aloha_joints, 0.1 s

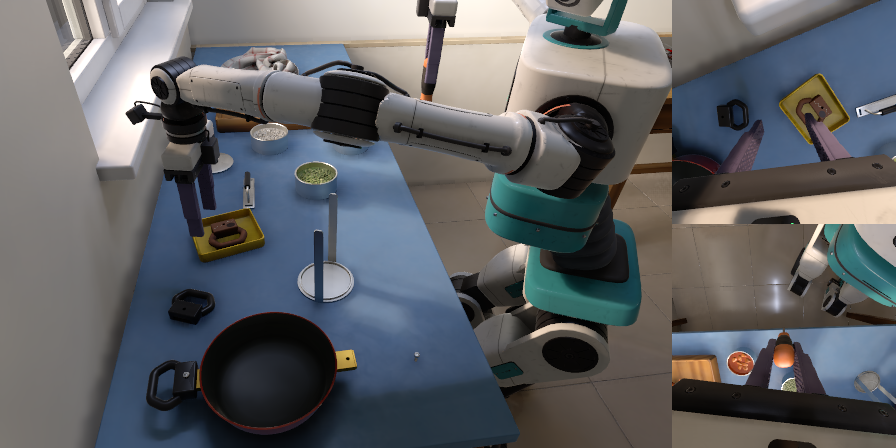R joints 120 40 -84 117 -57 101 -118, 324 -138 265, 0 0 -100, -34 94 0, 28. L joints 108 29 -125 47 -61 82 30, 616 335 113, 0 1 -100, 31 -95 -1, 70. Torso joints 265. Base. Camera 131 889 660, 29 -72 -63, -92 -38 2
[1.878, 0.499, -2.187, 0.820, -1.062, 1.438, 0.522, 0.55, 2.086, 0.700, -1.459, 2.045, -1.002, 1.764, -2.066, 0.22, 0.265, 0.000, 0.000, 0.000]

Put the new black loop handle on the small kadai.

[1.896, 0.606, -2.165, 0.844, -1.107, 1.468, 0.916, 0.55, 2.089, 0.697, -1.458, 2.042, -1.000, 1.767, -2.065, 0.14, 0.264, 0.000, 0.000, 0.000]
